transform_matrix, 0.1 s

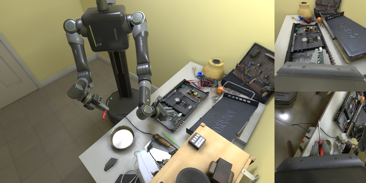R 584 -2 145, 1 60 -80, 7 79 60, 14. L 600 396 121, -39 76 -52, 89 45 0, 13. Camera 1127 253 846, -70 -6 -72, 0 100 -9
right matrix: -0.997 0.072 0.015 0.584 0.066 0.794 0.604 -0.002 0.032 0.603 -0.797 0.145; gripper: 0.014
left matrix: -0.232 0.893 -0.385 0.600 0.462 0.450 0.764 0.396 0.856 -0.001 -0.518 0.121; gripper: 0.013

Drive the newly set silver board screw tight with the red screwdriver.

right matrix: -0.997 0.071 0.015 0.584 0.066 0.794 0.604 -0.001 0.031 0.604 -0.797 0.164; gripper: 0.001
left matrix: -0.232 0.893 -0.386 0.600 0.462 0.450 0.764 0.396 0.856 -0.001 -0.517 0.141
